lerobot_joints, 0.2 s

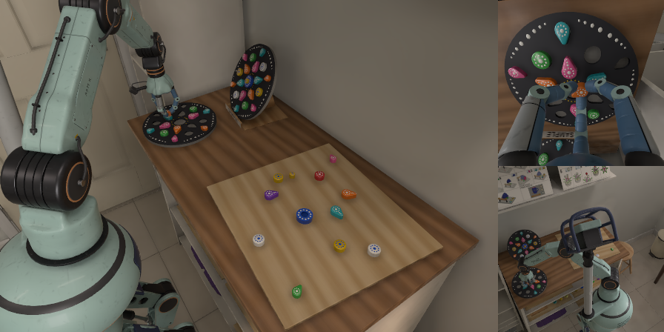R joints -52 41 84 -11 49 4, 345 456 63, 3 1 -100, 58 81 2, 14, tips 0 -14 145, 14 8 145, -13 8 145. Torso joints 258. Base. Camera 66 -633 721, 37 66 -66, 85 -52 -5
{"j1.pos": -51.7, "j2.pos": 41.3, "j3.pos": 84.0, "j4.pos": -10.6, "j5.pos": 48.5, "j6.pos": 3.8, "grip.pos": 10, "thumb_x.pos": 0.0, "thumb_y.pos": -14.4, "thumb_z.pos": 145.0, "index_x.pos": 13.7, "index_y.pos": 7.6, "index_z.pos": 145.1, "middle_x.pos": -12.8, "middle_y.pos": 7.9, "middle_z.pos": 145.2, "t1.pos": 258.2, "forward.pos": 0.0, "left.pos": 0.0, "turn_left.pos": 0.0}

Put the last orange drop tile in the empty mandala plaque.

{"j1.pos": -55.9, "j2.pos": 46.5, "j3.pos": 74.6, "j4.pos": -10.1, "j5.pos": 52.8, "j6.pos": 4.0, "grip.pos": 13, "thumb_x.pos": 0.0, "thumb_y.pos": 11.1, "thumb_z.pos": 129.3, "index_x.pos": -18.0, "index_y.pos": -11.1, "index_z.pos": 119.3, "middle_x.pos": 18.6, "middle_y.pos": -11.0, "middle_z.pos": 119.4, "t1.pos": 258.2, "forward.pos": 0.0, "left.pos": -0.2, "turn_left.pos": 0.0}
